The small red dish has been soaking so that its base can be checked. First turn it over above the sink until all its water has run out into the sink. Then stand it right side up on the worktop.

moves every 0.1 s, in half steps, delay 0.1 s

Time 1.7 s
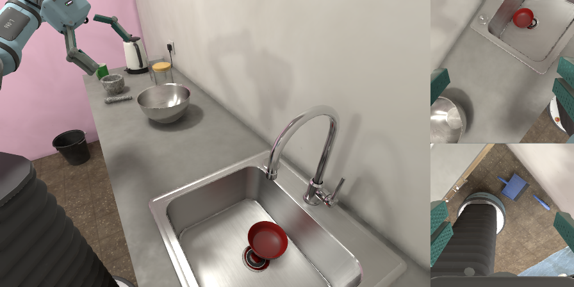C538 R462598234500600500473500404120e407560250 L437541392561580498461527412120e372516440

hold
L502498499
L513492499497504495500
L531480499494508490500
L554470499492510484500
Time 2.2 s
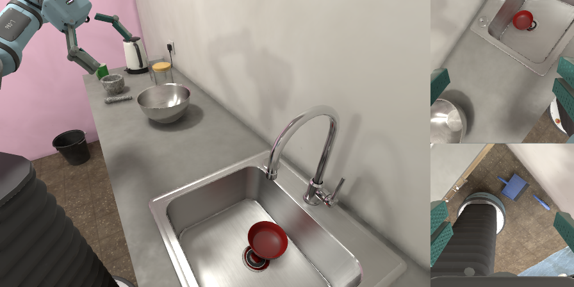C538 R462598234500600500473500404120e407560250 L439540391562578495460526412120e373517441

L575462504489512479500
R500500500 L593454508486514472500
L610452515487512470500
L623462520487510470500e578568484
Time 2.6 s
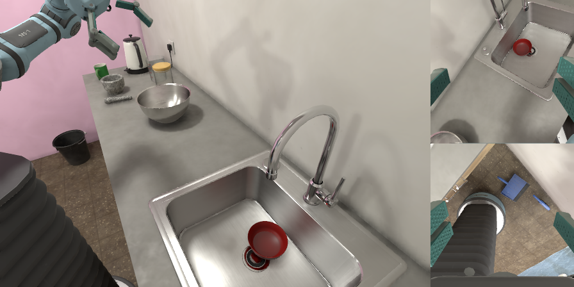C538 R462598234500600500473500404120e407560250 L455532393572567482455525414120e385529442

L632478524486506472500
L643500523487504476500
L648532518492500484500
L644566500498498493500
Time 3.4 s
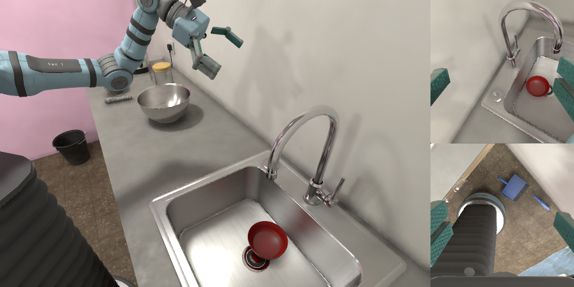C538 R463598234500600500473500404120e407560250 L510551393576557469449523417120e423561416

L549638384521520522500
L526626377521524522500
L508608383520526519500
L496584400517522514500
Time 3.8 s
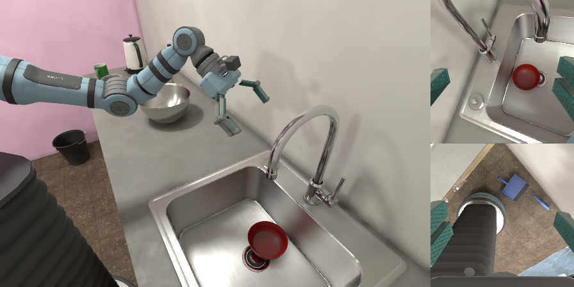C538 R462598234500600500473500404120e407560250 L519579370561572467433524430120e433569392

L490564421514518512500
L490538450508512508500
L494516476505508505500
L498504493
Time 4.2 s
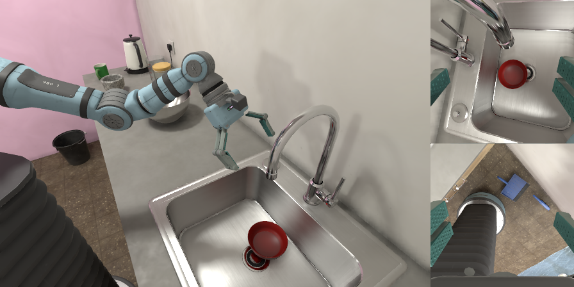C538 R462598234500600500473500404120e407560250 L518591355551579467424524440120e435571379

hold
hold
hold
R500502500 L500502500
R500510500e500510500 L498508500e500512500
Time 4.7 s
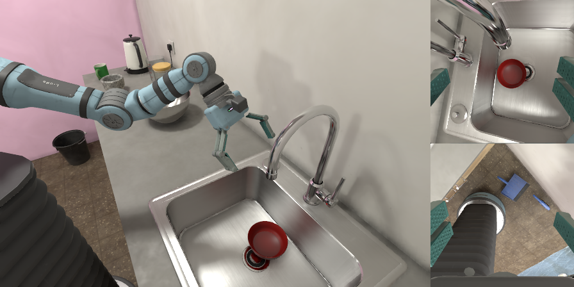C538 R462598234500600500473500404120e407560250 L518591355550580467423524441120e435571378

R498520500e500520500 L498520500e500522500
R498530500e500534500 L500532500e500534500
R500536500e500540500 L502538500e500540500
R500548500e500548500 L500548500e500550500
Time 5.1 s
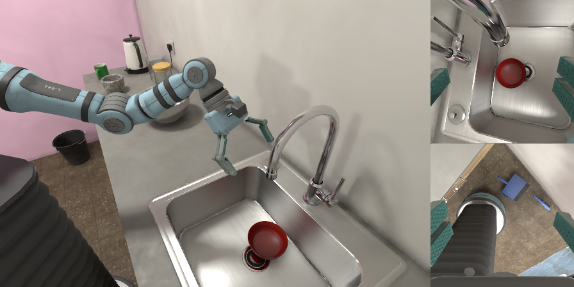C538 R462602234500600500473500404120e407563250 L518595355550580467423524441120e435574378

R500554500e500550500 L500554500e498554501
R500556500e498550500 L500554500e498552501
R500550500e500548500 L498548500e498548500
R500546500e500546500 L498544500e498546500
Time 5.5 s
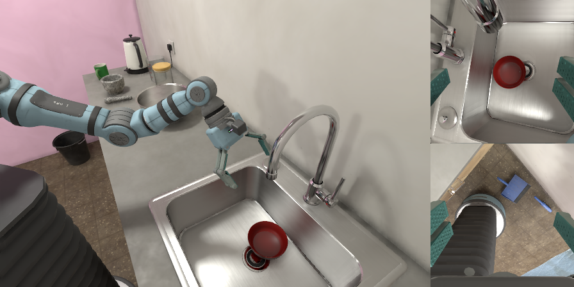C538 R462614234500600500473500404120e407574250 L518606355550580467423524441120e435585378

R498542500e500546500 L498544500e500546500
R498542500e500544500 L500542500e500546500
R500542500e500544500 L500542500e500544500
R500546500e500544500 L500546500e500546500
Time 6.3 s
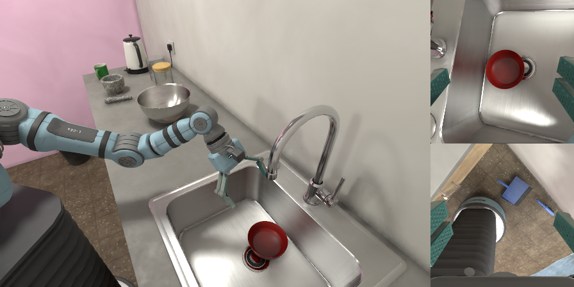C538 R462633234500600500473500404120e407593250 L518625355550580467423524441120e435604378

R500548502e500548500 L500546500e498548500
R498548501e500548500 L500546500e498548500
R498546500e500546500 L498546500e498548500
R500540500e500542500 L500542500e500544500
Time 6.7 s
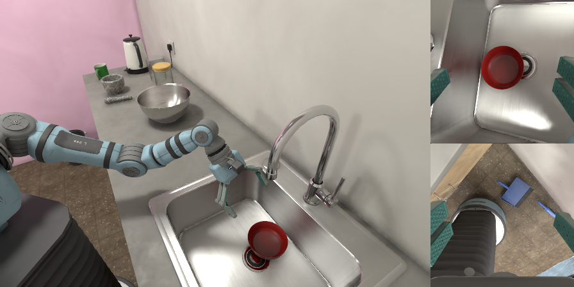C538 R462643234500600500473500404120e407603250 L518635355550580467423524441120e435614378

R500542500e500542500 L500542500e500544500
R500544500e500544500 L500542500e500546500
R500538500e500542500 L500538500e500544500
R500530500e502536500 L500530500e502538500
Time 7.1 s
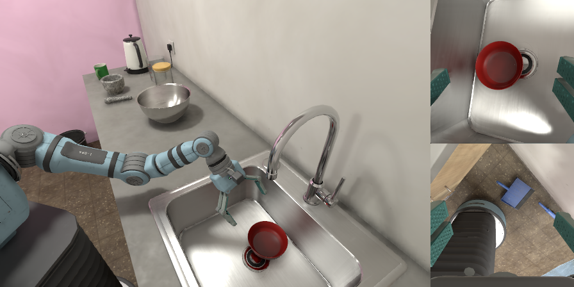C538 R462652234500600500473500404120e407612250 L518644355550580467423524441120e435623378

R500520500 L498520500
hold
R498502500 L500502500
hold
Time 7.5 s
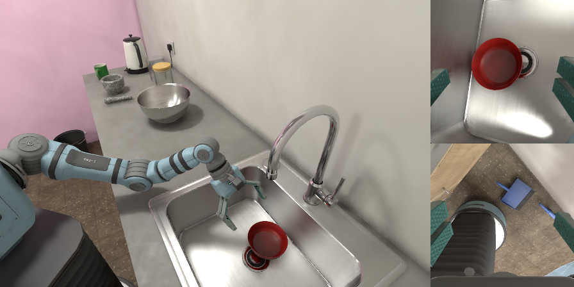C538 R463656234500600500473500404120e408617250 L518649355550580467423524441120e435629378

hold
hold
L499516494500500500460
L502532484500500500460
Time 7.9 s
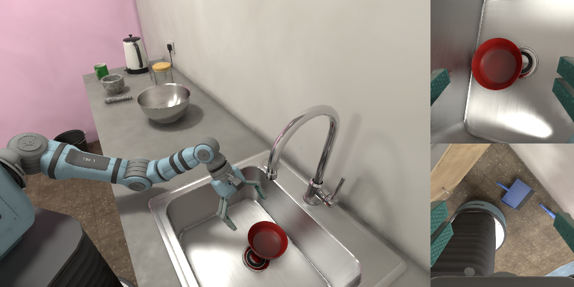C538 R462656234500600500473500404120e407618249 L518649355550580467423524441120e435628378

L504546476500500498460
L505558472500500498460
L508570469498498500460
L510582469498498500479
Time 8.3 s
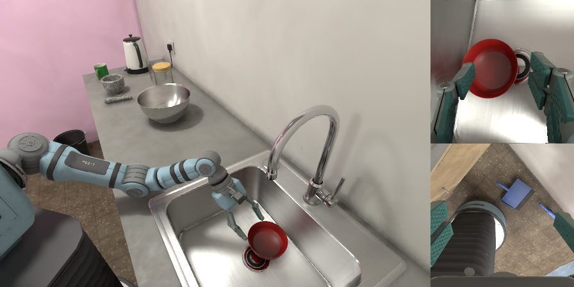C538 R462656234500600500473500404120e407618250 L520659350551580467423524441062e434632375

L509582473
L509580480500500498500
L510574486
L510562494
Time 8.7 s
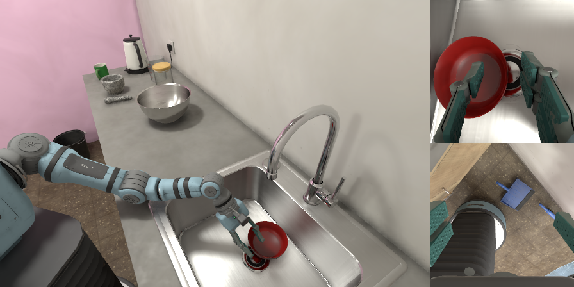C538 R462656234500600500473500404120e407618250 L522676345551579467423524440046e433634370

L509548498
L506534501
L503516503
hold
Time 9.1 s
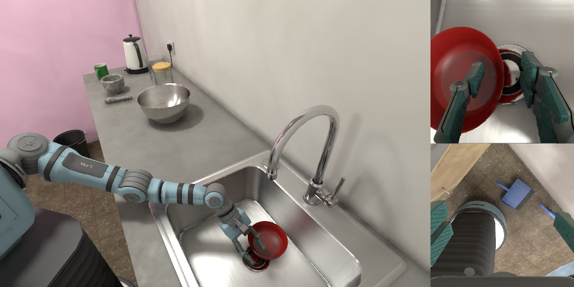C538 R462656234500600500473500404120e407618250 L523685344551579466423524440046e435630368

hold
hold
L500500500500500500460
L500500500500500500460
L500500500500500500460
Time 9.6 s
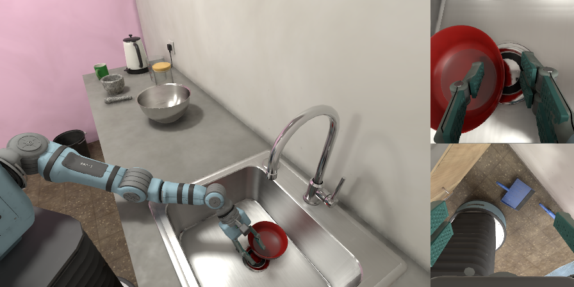C538 R462656234500600500473500404120e407618250 L523685345551579467424524440043e435630368

L500500500500500500463
hold
L498500500
L498498500
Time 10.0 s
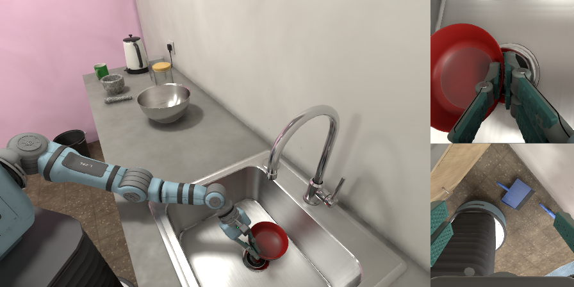C538 R462656234500600500473500404120e407618249 L523685345551579467424524440004e435629368

L498486500
L498470500
L494452499500504500500
L489438493500508500500
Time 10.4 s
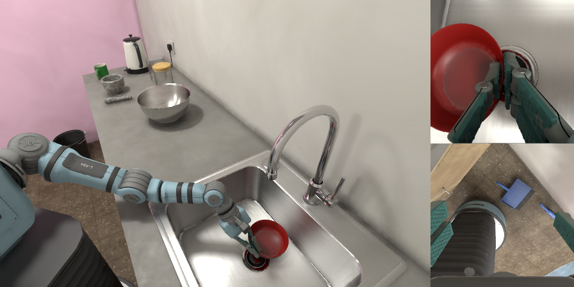C538 R462656234500600500473500404120e407618249 L523681345551579467423524440004e434631369

L482428487500512500500
L476424482498516500500
L469426474498518500500
L464430469500518500500
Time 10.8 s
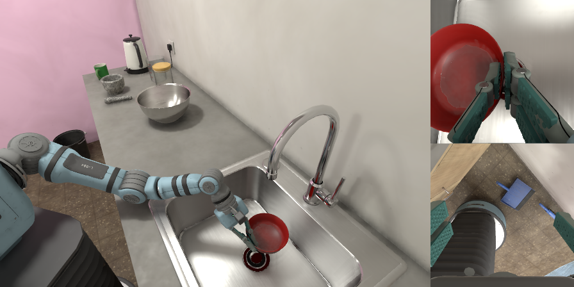C538 R462656234500600500473500404120e407618249 L519667342548579462419525447004e433634370

L460434463500518500500
L457440457500516502500
L458448455500512502500
L461456456500508502500
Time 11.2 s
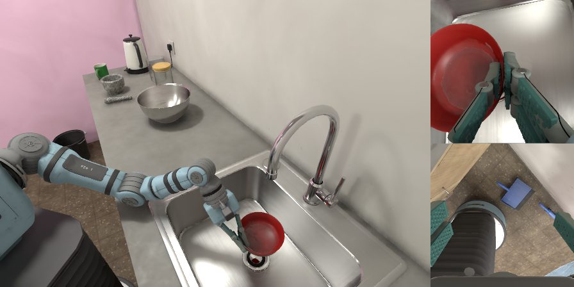C538 R462656234500600500473500404120e407618250 L511653334544579458414525456004e432634368

L466466461
L475476469
L486488482498502500500
hold
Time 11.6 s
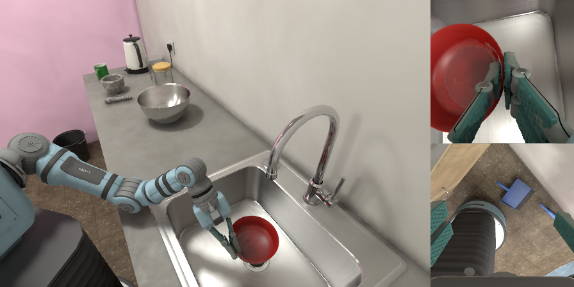C538 R462656234500600500473500404120e407618250 L505647327543579457413525458004e432635363

hold
hold
hold
hold
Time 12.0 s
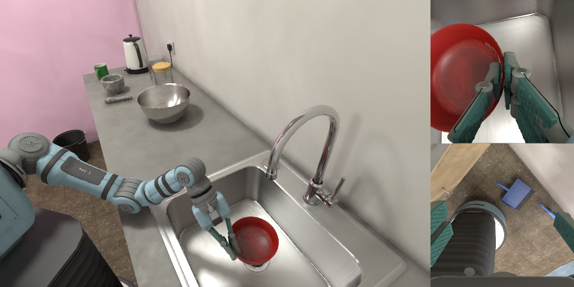C538 R462656234500600500473500404120e407618250 L505647326543579456412524458004e431635363

hold
hold
hold
hold
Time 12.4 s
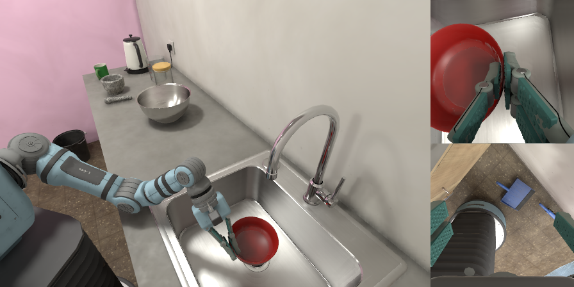C538 R462656234500600500473500404120e407618250 L505647326543579456412524458004e431635363

hold
hold
hold
L487494509491500512500
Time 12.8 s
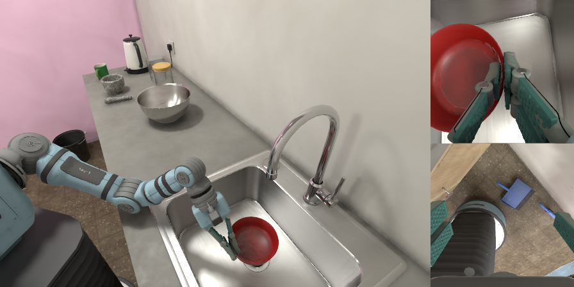C538 R462656234500600500473500404120e407618250 L505647326543579456412524458004e431635363

L477490517480498522500
L474486522474496529500
L475484525472494530500
L477480525472494530500
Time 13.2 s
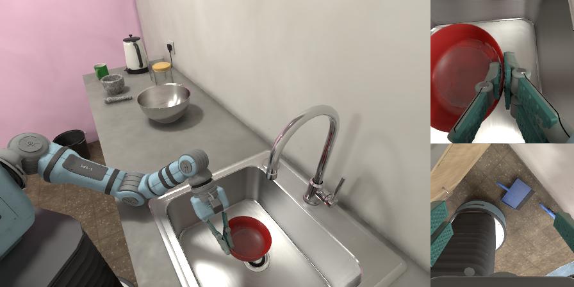C538 R462656234500600500473500404120e407618249 L500645329532578446411505455004e433634368

L477480525472496528500
L482478524472496528500
L484474525472494528500
L487474528472494528500
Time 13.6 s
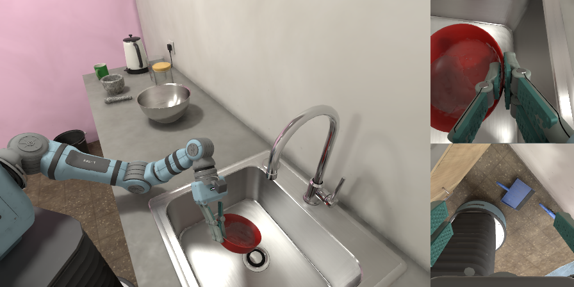C538 R462656234500600500473500404120e407618249 L496641334519570431415477453004e434631378

L487474528471496528500
L489470526471496528500
L491468527471494526500
L493468527471494526500
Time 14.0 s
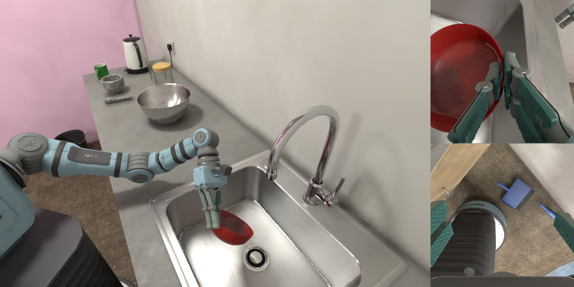C538 R462656234500600500473500404120e407618249 L494635340508557418424451458004e434628385

L495468528471494524500
L498466526471494524500
L498464526471494526500
L499464529469494525500
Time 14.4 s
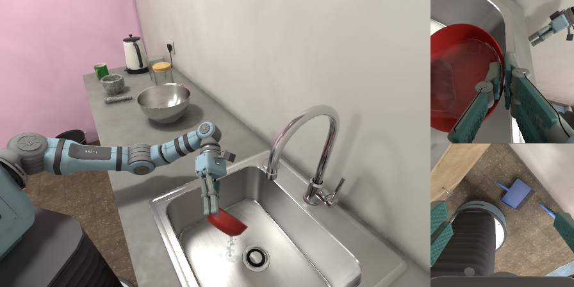C538 R462656234500600500473500404120e407618249 L493628346504539408436430468003e434625391

L501464529470494523500
L504462528470494523500
L504458528469494525500
L505458528469494525500
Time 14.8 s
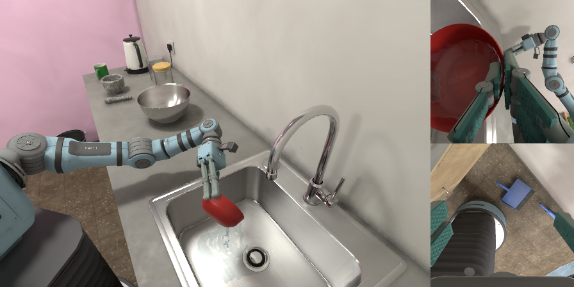C538 R462656234500600500473500404120e407618249 L493620352502518402451414483003e434621395

L506458526468494523500
L508458527468494521500
L508458527468494523500
L510456527468496523500
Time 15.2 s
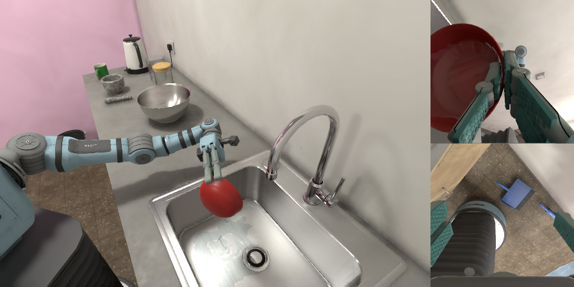C538 R462656234500600500473500404120e407618249 L495611358505496400466406502003e434618397

L510454527466496522500
L510454525466494521500
L512452526466494522500
L512452526466494522500
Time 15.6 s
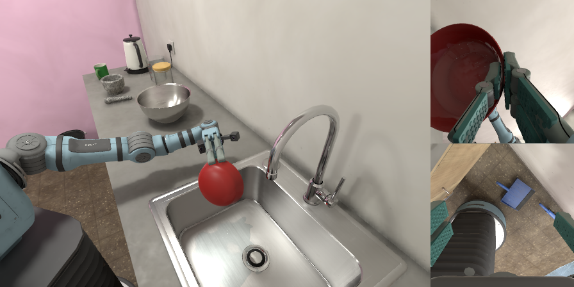C538 R462656234500600500473500404120e407618250 L497602363512473404481405524003e433618399

L515450524466494521500
L515450524464494520500
L513448522464494520500
L514448520464494520500
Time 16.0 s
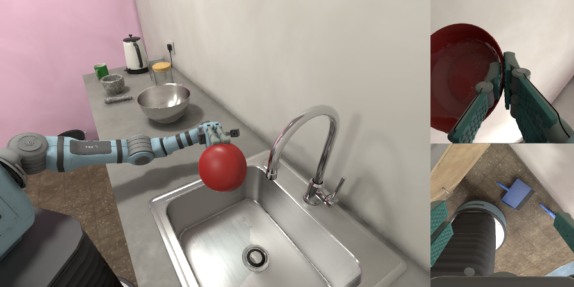C538 R462656234500600500473500404120e407618249 L500592369520454414494412546003e431623401

L516446520464492520500
L516446518464492520500
L516442518462494520500
L517440516462494520500
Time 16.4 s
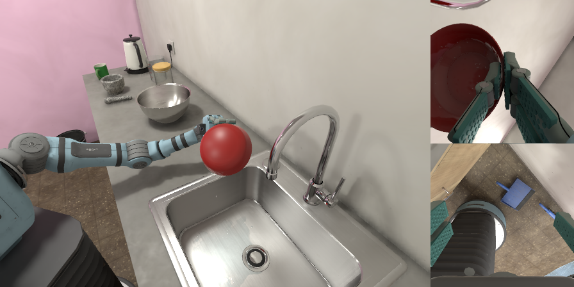C538 R462656234500600500473500404120e407618249 L503580373532437429503426567003e427629403

L516440512465494518500
L516440510465494518500
L516438510463494516500
L517436508465492516500
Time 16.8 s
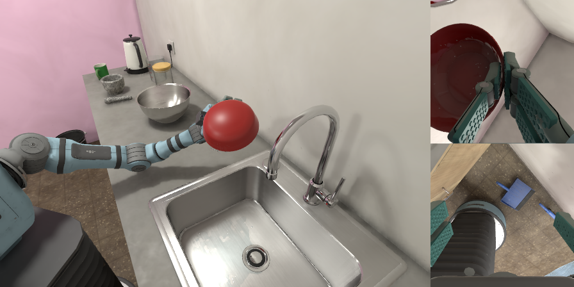C538 R462656234500600500473500404120e407618250 L507568376543426448509446584003e426632402

L515442506468494515500
L510464502479496509500
hold
hold
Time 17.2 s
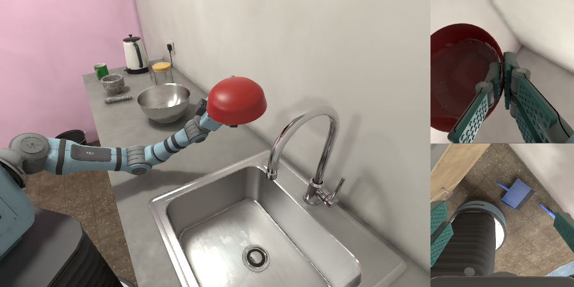C538 R462656234500600500473500404120e407618250 L510558377551422464509463592003e428632399

hold
L498498500
hold
L497498497507498498500
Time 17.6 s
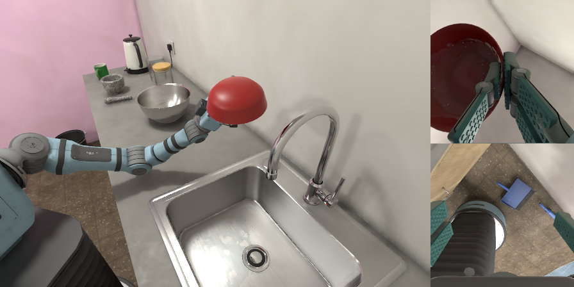C538 R462656234500600500473500404120e407618250 L510558377551422464509463592003e428632398

L492500492518494492500
L488502489530492489500
L488502491534490486500
L487504495536490486500
